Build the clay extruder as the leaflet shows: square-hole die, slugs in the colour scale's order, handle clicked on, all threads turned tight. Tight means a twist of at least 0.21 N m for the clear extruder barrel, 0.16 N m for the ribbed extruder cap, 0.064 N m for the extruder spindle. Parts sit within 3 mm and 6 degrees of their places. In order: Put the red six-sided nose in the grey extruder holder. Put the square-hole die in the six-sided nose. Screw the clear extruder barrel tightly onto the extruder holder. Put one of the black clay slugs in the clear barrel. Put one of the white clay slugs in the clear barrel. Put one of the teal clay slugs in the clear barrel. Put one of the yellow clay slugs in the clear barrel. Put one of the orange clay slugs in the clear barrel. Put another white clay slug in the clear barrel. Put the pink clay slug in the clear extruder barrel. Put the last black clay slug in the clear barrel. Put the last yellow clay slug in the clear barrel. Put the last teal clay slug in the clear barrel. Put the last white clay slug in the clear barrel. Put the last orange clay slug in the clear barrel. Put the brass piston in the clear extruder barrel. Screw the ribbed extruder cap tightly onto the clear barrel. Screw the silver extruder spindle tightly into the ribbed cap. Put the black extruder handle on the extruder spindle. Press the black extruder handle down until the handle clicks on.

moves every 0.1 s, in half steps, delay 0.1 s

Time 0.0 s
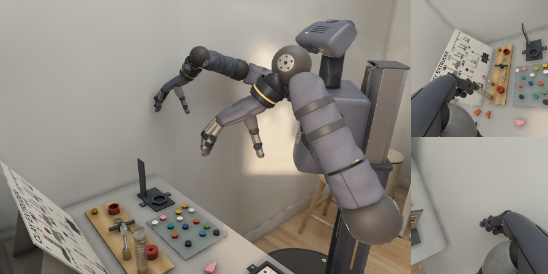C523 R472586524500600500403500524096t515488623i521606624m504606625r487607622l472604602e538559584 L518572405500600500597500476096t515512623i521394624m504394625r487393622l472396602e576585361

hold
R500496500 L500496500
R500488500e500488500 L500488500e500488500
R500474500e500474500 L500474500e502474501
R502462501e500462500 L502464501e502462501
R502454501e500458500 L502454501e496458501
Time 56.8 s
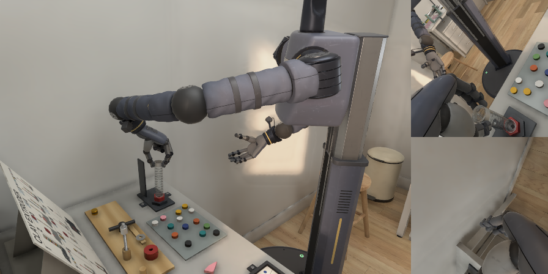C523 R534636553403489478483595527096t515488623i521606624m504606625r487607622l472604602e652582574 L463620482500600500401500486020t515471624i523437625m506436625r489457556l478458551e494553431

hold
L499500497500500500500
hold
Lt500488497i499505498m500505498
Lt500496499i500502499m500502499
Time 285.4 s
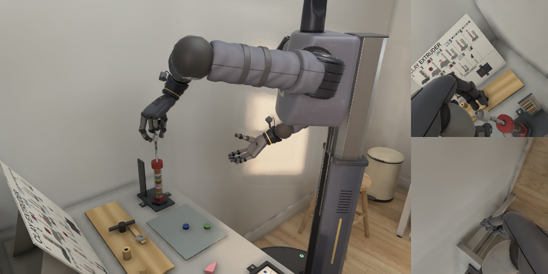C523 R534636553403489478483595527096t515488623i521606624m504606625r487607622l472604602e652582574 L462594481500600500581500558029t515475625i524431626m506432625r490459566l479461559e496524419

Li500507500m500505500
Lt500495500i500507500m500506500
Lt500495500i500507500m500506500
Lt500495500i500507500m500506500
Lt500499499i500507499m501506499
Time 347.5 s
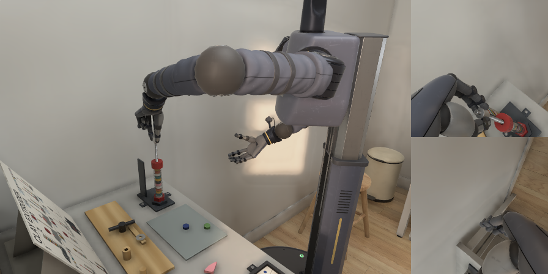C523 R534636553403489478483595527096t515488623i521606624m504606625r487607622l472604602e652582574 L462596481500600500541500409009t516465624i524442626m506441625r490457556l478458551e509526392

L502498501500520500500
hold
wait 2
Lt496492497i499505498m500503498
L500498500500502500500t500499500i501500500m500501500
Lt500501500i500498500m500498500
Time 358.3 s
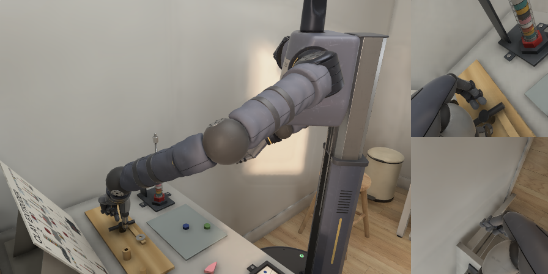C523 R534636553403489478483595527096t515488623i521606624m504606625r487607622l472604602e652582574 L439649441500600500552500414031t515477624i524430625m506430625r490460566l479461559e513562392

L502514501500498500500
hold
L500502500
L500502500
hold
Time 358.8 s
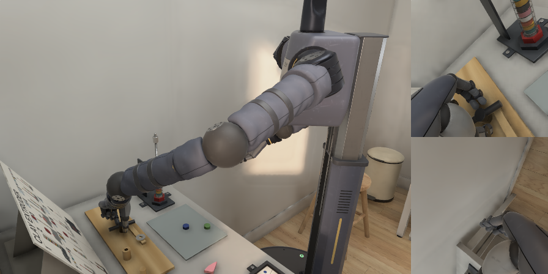C523 R534636553403489478483595527096t515488623i521606624m504606625r487607622l472604602e652582574 L439652441500600500552500415031t515477624i524430625m506430625r490460566l479461559e513564393

hold
hold
Lt500495500i500503500m500505500
hold
Lt500495500i500503500
Lt500495500i500503500m500505500
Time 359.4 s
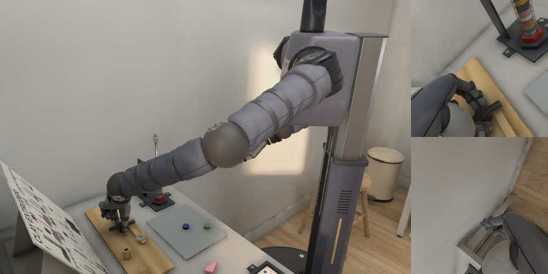C523 R534636553403489478483595527096t515488623i521606624m504606625r487607622l472604602e652582574 L439652441500600500552500415024t516473624i524433625m506434625r490460566l479461559e513564394

Li500503500
Lt499496500i500503500m500505500
Lt499501500i500504501m501500500
Lm500499500
Li500504500
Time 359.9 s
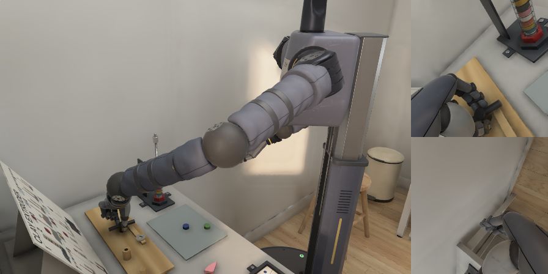C523 R534636553403489478483595527096t515488623i521606624m504606625r487607622l472604602e652582574 L439652441500600500552500415018t515471625i524437626m506437626r490460566l479461559e513564394

Li500507500
hold
Lt500498500i499501500m500501500
Lt501491498i499501499m500503499l500500499
Lt502487497i499503498m500505498r500500497l500500497
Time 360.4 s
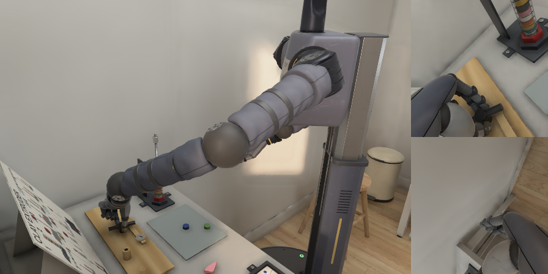C523 R534636553403489478483595527096t515488623i521606624m504606625r487607622l472604602e652582574 L439652441500600500552500415018t514472625i524442626m506437626r490460566l479461559e513564394

L500490500i499505498l501500497
L500472500t501489497i499507497m500505498r500500497
L502444501500498500500r500500497l501499498e501458479
L503418504m500505498l501500498e502440472
L507400512500496500500r500500497l500500498e506432470
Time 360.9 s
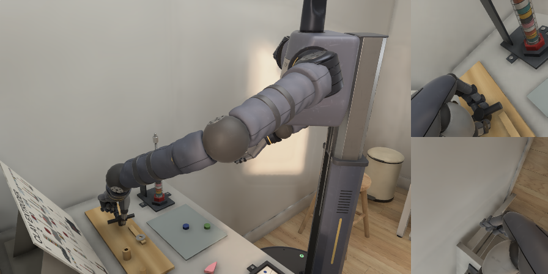C523 R534636553403489478483595527096t515488623i521606624m504606625r487607622l472604602e652582574 L439643441500600500553500415014t514469624i524442625m506438625r490460562l479460556e513560391

L514396527500494500500t502489497r500500497l500500498e509432473
L520396536500494500500t502488496m500505498l500500498e511432477
L524400543500496500500t502486496i498507498m500506498r500499497l500499498e508436484
L527402546501496498500t502485495i498508497m500507497l500499498
L527400546501494498500t502484495
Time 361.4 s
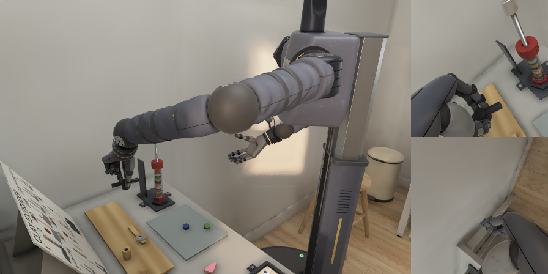C523 R534636553403488478483595527096t515488623i521606624m504606625r487607622l472604602e652582574 L444616450499600500557500418014t515468624i524441625m507438625r491459558l479460553e515542384

L528402549500494500500r499499499l500499499
L528406551500494500500e500448504
L533416560501494498500e494450513
L540428573499494497500r500499499e489454519
L546442580t502487496i498507498m499506498e482460527
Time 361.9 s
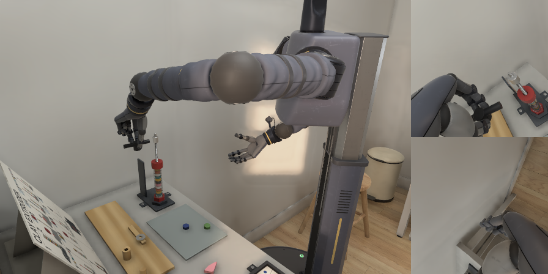C523 R534636553403489478483595527096t515488623i521606624m504606625r487607622l472604602e652582574 L452591464500600500561500421014t515468624i524442625m507438625r490458557l478459551e516528384

L545454582500496500500t502485495i498508497m499507497r500499499l500499500e481462531
L539476566t502487496i498507498m499506498e481474531
L525500541501496498500t502490497i499506498m500505498e486488520
L511512519
L504510506
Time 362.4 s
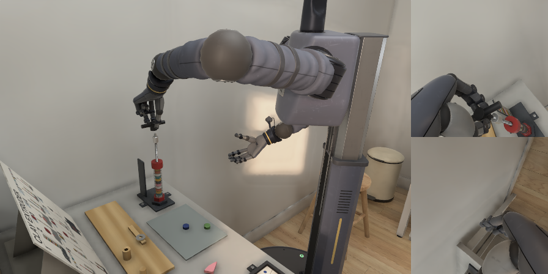C523 R534636554403488478483595527096t515488623i521606624m504606625r487607622l472604602e652582574 L462584481500600500564499423014t515468624i524441625m506438625r490457556l478458551e512520391

hold
Lt501489497
hold
L500502500501496503500
L500504500501492503500
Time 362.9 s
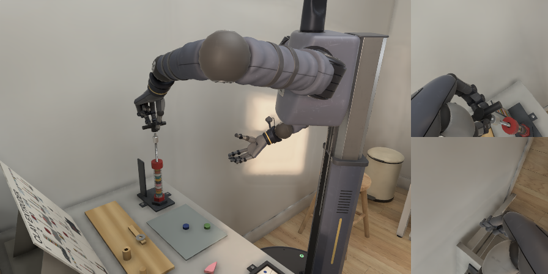C523 R534636553403489478483595527096t515488623i521606624m504606625r487607622l472604602e652582574 L462585481500600500564500423014t515468624i524441625m506438625r490457556l478458551e511520392

L503506499501488503500
L503506499501488503500
L502508501501492503500
L502512501
L500512500
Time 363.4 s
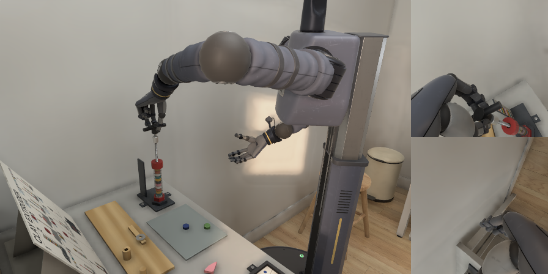C523 R534636553403489478483595527096t515488623i521606624m504606625r487607622l472604602e652582574 L462587481498600501571502429014t515468624i524441625m506438625r490457556l478458551e511520391

hold
hold
hold
Lt500495499i499503499m500503499
Lt501500500i500501500m500501500
Lt500501500i500498500m500498500
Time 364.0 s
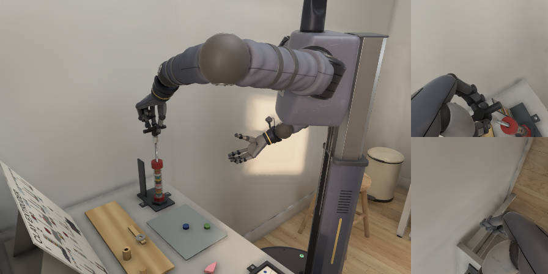C523 R534636553403489478483595527096t515488623i521606624m504606625r487607622l472604602e652582574 L462588481498600501571502429015t515469624i524441625m506438625r490457556l478458551e511521391

Lt500502500i500497500m500497500
Lt500503500i500496500m500496500
L500498500t500508500i500489500m500492500r500501502l500501501
L500490500t500506500i500491500m500494500r500503503l501502505
L500482500r500502506l500501503
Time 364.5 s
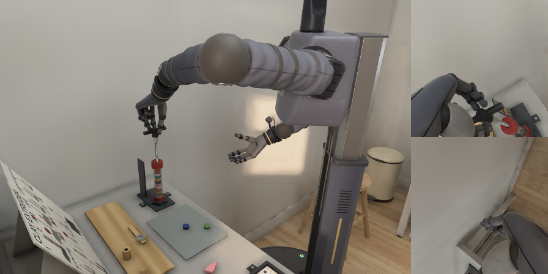C523 R534636553403489478483595527096t515488623i521606624m504606625r487607622l472604602e652582574 L462588481498600501570502429028t515475624i524433626m506431625r490458557l478458552e511521391

L501476498r500501504l501502505
L501472498l500501504
L498474499499500497500r500500502
L496480498498500495500r500500502e501482507
L496488500r500500502l501500502
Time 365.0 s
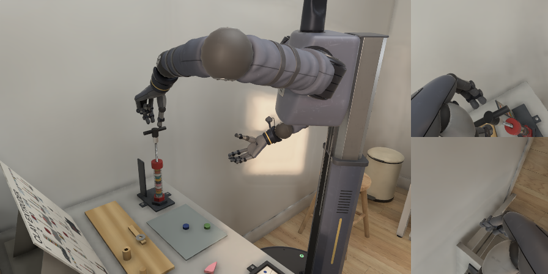C523 R534636553403489478483595527096t515488623i521606624m504606625r487607622l472604602e652582574 L462581481499600500571501429033t515477624i524429626m506429625r490460562l478461558e512519391

Lr500500502
Lr500500502
Lr500500502
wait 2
L500502500
hold
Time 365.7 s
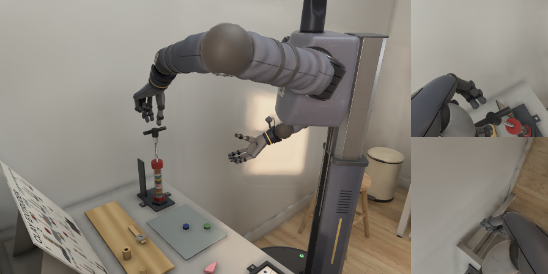C523 R534636553403489478483595527096t515488623i521606624m504606625r487607622l472604602e652582574 L462580481500600500570500429033t515477624i524429626m506429625r490460566l479461560e512517392

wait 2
Lt505498500i500496500m500499500
Lt529484498i501477500m500486503r500501505l500501501
Lt548464485i502455492m500461502r498491535l499500516
Lt548446468i503438475m499441493r493449554l492480539
Lt522438456i501454476m498438479r493405533l482437537
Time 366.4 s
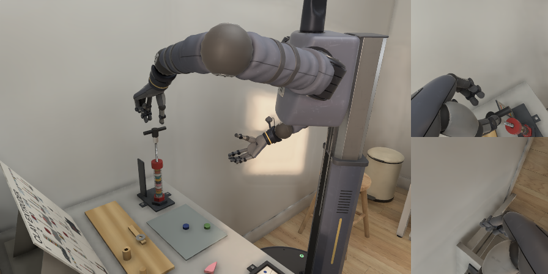C523 R534636553403489478483595527096t515488623i521606624m504606625r487607622l472604602e652582574 L462581481500600500571500429039t542465623i525408626m506414628r490461575l479462563e512517392

Lt494449461i500475483m498460480r494404498l480422513
Lt489472478i500491492r498440477l484438490
Lt493492494i499500500m500497497l494473486
Lt500507506i494521517m499522513r500504503l498494495
Lt494521513i490554527m499568514r502544521l503520511
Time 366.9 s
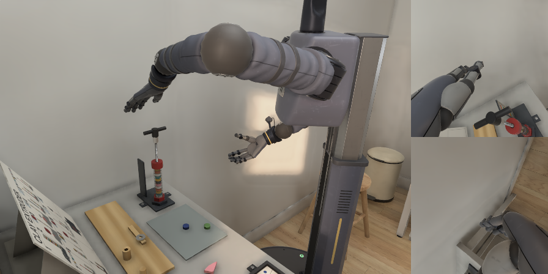C523 R534636553403489478483595527096t515488623i521606624m504606625r487607622l472604602e652582574 L462581481500600500571500429027t561399575i526361601m504353608r482357599l458382590e512517392

Lt482534512i492580521m501596482r506589505l513561509
Lt469543502i496567508m502578455r507591466l519575483
Lt470537493i500541498m503538453r506559450l515557462
Lt479523493i501517497m501508476l510523464
Lt491511495
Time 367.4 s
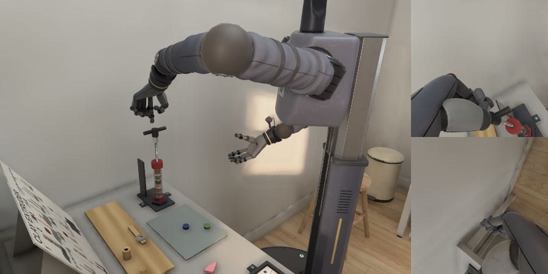C523 R534636553403489478483595527096t515488623i521606624m504606625r487607622l472604602e652582574 L462581481500600500571500429000t533443586i516444626m506455582r489458582l474458580e512517392

Lt496504498m500500497r500500494l501501494
L500504500t497502499l500500495
L500512500t498502499i500502499m500500499
L501518498
L501520498
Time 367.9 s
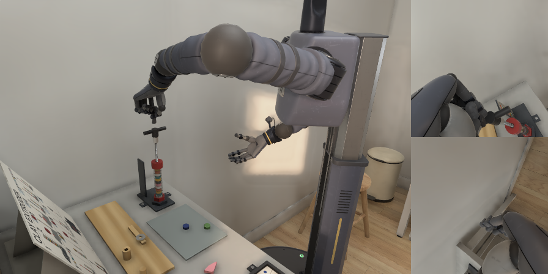C523 R534636553403489478483595527096t515488623i521606624m504606625r487607622l472604602e652582574 L462582481500600500571500429000t522455581i517451625m506456574r490460567l477462560e512517392

L500518500i500501500
L500516500i500502500
L500514500i500501500
L501520498
L501524498i499496501
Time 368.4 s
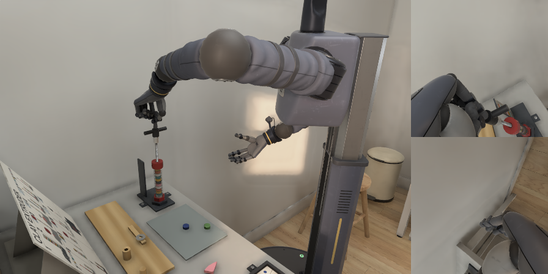C523 R534636553403488478483595527096t515488623i521606624m504606625r487607622l472604602e652582574 L462585481500600500570501429000t522456580i518456623m506457574r490460567l477462560e511519392

L501530498
L500532496i499495502
Li499491503
L501528494i498490503
L501520494
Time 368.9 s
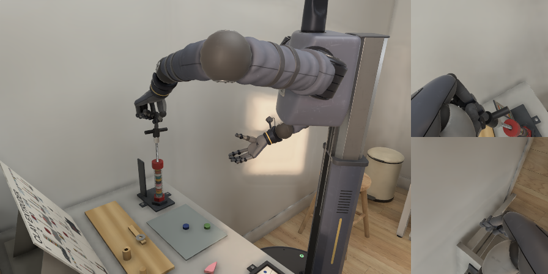C523 R535636554403488478482595527096t515488623i521606624m504606625r487607622l472604602e652582574 L462586482499600501570502429000t521457581i518458622m506457574r490460567l477462560e511520392

L501514494i498490503
L501506494i498489503
L500498496i499492503
L499488497i499492503
L500480500i499493502
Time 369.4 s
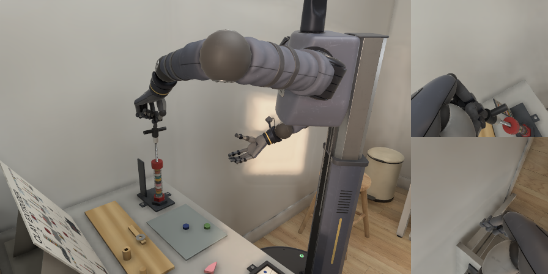C523 R534636553403489478483595527096t515488623i521606624m504606625r487607622l472604602e652582574 L462585481500600500571500429000t522456580i517452625m506457574r490460567l477462560e511520392

L500476500i500501500e504482502
L502480501i500504499
Li501505498
hold
Li500502500
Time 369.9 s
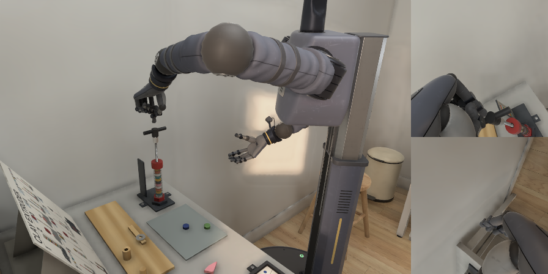C523 R534636553403488478483595527096t515488623i521606624m504606625r487607622l472604602e652582574 L462580481500600500571500429000t522456580i517450625m506457574r490460567l477462560e512517392

hold
L500504500
L500512500
L498520499
L498522499t499500500
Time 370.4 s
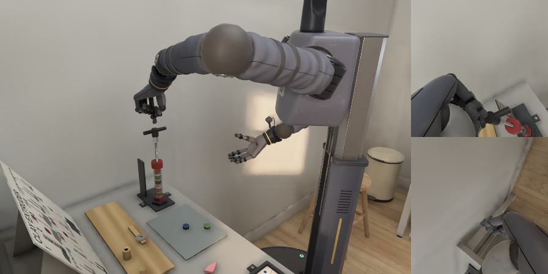C523 R534636553403489478483595527096t515488623i521606624m504606625r487607622l472604602e652582574 L462582481500600500570500429000t522456580i517452624m506457574r490460567l477462560e512517392

L500520500
L502518501
L501518498i500498501
L501524498i499497501
L499530497i499496502
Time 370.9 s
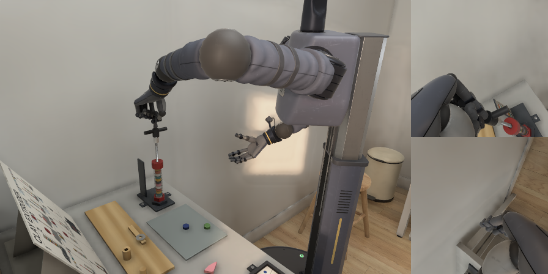C523 R534636553403488478483595527096t515488623i521606624m504606625r487607622l472604602e652582574 L462585481499600501570501429000t521456580i518456623m506457574r490460567l477462560e511519392

L500536496i499494502
L501538494i498491504
hold
L499530493
L499522493
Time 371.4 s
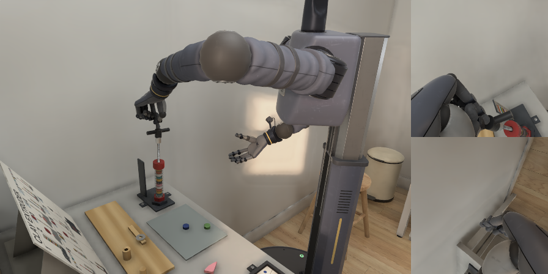C523 R535636554403488478482595527096t515488623i521606624m504606625r487607622l472604602e652582574 L462586482499600501570502429000t521457581i519464620m506457574r490460567l477462560e511520392

L499516493
L499508493i498488504
L501500494i498488503
L502490496i498488503
L501480498i498488503e504484500
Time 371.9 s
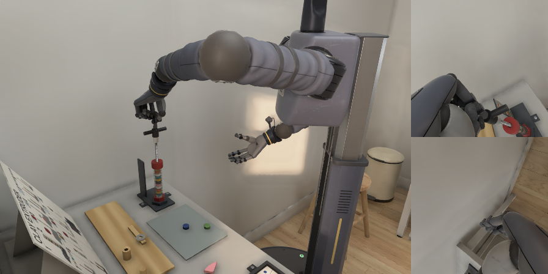C523 R534636553403489478483595527096t515488623i521606624m504606625r487607622l472604602e652582574 L462585481500600500571500429000t521457580i517453624m506457574r490460567l477462560e511520392

L500472500i499497501
L502478501i500503499
Li501506498
hold
hold
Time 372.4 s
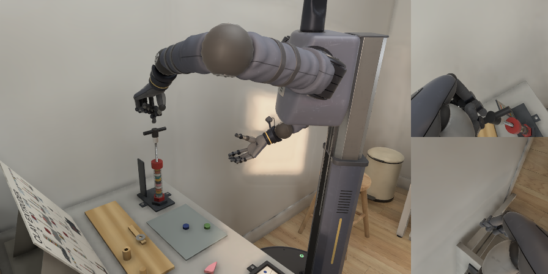C523 R534636553403489478483595527096t515488623i521606624m504606625r487607622l472604602e652582574 L462581481500600500571500429000t521456580i517450625m506457574r490460567l477462560e512517391

L496484498
L492466494
L476456477
L460454459
L451454450
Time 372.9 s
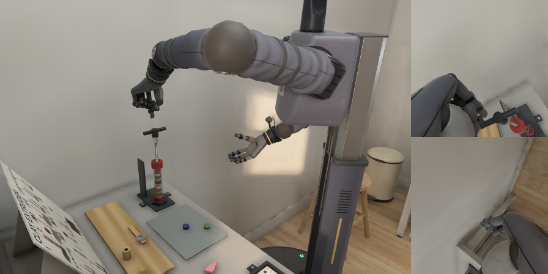C523 R534636554403488478483595527096t515488623i521606624m504606625r487607622l472604602e652582574 L459575478500600500571500429000t521456580i517452624m506457574r490460567l477462560e513516390

L451458450
L462468459
L475480474e505494498
L488490488
hold
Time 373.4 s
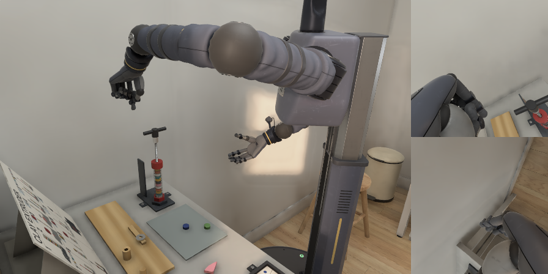C523 R534636553403489478483595527096t515488623i521606624m504606625r487607622l472604602e652582574 L449565467500600500570500429000t521456580i517452624m506457574r490460567l477462560e516516388

hold
hold
Li500502500
Lt500499508i499494502m500500504
Lt498508529i499474505m499498520r500501513l501501505
Lt496532543i501459504m498478542r499492537l501499527
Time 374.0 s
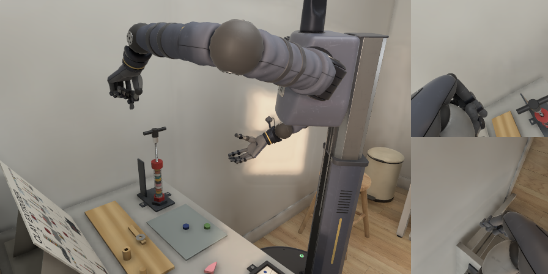C523 R534636553403489478483595527096t515488623i521606624m504606625r487607622l472604602e652582574 L448565467500600500570500429000t521456584i517449625m506457577r490460567l477462560e516515388

Lt495551535i501454499m498445545r497456554l497475546
Lt497547516i502471497m499446530r497439543l493445541
Lt498530500i502479495m500459510r499447519l494439518
Li504489497m500481500r500472501l498461500
Lr500486497l500481493
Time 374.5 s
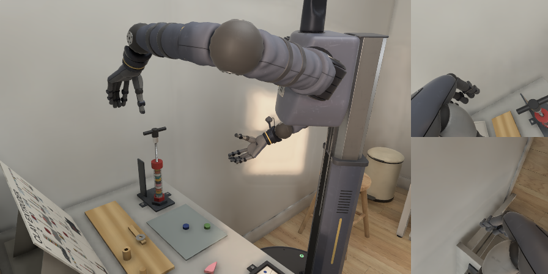C523 R534636553403489478483595527096t515488623i521606624m504606625r487607622l472604602e652582574 L448565467500600500570500429094t515509624i518400626m504400626r487403624l472408608e516515388

Ll500491496
Lt500501500r500495499
hold
hold
hold
